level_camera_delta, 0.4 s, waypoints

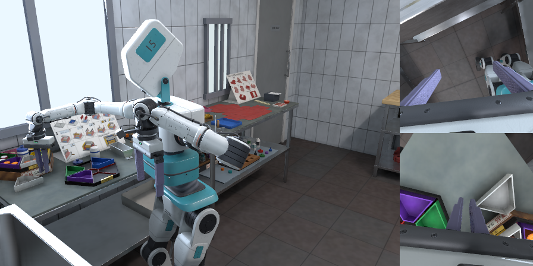R -754 680 1455, 1 100 0, -100 1 7, 16. L -170 520 996, 0 100 0, -58 0 82, 128. Base. Camera 1626, 0 32 95, 100 0 0

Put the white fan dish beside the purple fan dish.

R447502485500552501500 L500500500 B500500500
